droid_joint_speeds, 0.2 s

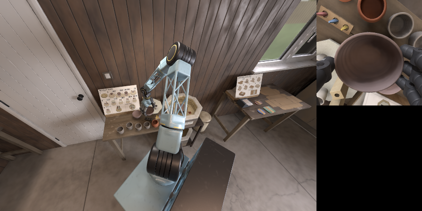R joints 68 50 36 111 129 -36 101, 532 -393 183, 0 -1 -100, 17 99 -1, 112, tips 0 -70 176, 30 59 178, 0 65 178, -30 60 178. Torso joints 679. Base. Head -52 46. Camera -10 139 1032, 42 -55 -72, -79 -61 0

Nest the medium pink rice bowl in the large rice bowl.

[0.36, 0.08, 0.00, -0.16, 0.03, -0.07, -0.45, 0.36, 0.000, 0.000, 0.000, 0.000, 0.000, 0.000, 0.000, 0.000, 0.000, 0.000, 0.000, 0.000, 0.000, 0.000, 0.000, 0.00, 0.00, 0.00]
